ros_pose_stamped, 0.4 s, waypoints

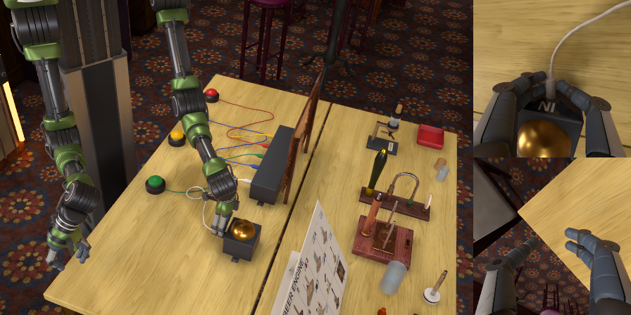R 502 -399 121, 0 0 -100, 0 100 0, 40, tips 0 -29 145, 12 28 147, -12 28 147. L 617 67 47, 10 -18 -98, -44 87 -21, 15, tips 0 15 143, 12 -17 146, -12 -17 145. Base. Camera 1408 -619 1277, -56 51 -65, 63 77 7
right_pose: {position: {x: 0.5024, y: -0.3993, z: 0.1215}, orientation: {x: 0.001, y: 1.000, z: 0.000, w: 0.002}}
right_gripper: {position: 0.0397}
right_thumb: {thumb_x: 0.0000, thumb_y: -0.0289, thumb_z: 0.1455}
right_index: {index_x: 0.0115, index_y: 0.0279, index_z: 0.1467}
right_middle: {middle_x: -0.0115, middle_y: 0.0279, middle_z: 0.1467}
left_pose: {position: {x: 0.6169, y: 0.0667, z: 0.0469}, orientation: {x: -0.229, y: 0.968, z: -0.101, w: 0.026}}
left_gripper: {position: 0.0152}
left_thumb: {thumb_x: 0.0000, thumb_y: 0.0152, thumb_z: 0.1431}
left_index: {index_x: 0.0115, index_y: -0.0172, index_z: 0.1459}
left_middle: {middle_x: -0.0115, middle_y: -0.0171, middle_z: 0.1454}
base: {forward: 0.0000, left: 0.0000, turn_left: 0.000}

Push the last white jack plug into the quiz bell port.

right_pose: {position: {x: 0.5026, y: -0.3994, z: 0.1214}, orientation: {x: 0.001, y: 1.000, z: 0.000, w: 0.002}}
right_gripper: {position: 0.0400}
right_thumb: {thumb_x: 0.0000, thumb_y: -0.0290, thumb_z: 0.1450}
right_index: {index_x: 0.0115, index_y: 0.0280, index_z: 0.1462}
right_middle: {middle_x: -0.0115, middle_y: 0.0280, middle_z: 0.1462}
left_pose: {position: {x: 0.6016, y: 0.0570, z: 0.0721}, orientation: {x: -0.215, y: 0.968, z: -0.120, w: 0.053}}
left_gripper: {position: 0.0388}
left_thumb: {thumb_x: 0.0000, thumb_y: 0.0284, thumb_z: 0.1453}
left_index: {index_x: 0.0115, index_y: -0.0280, index_z: 0.1469}
left_middle: {middle_x: -0.0115, middle_y: -0.0271, middle_z: 0.1464}
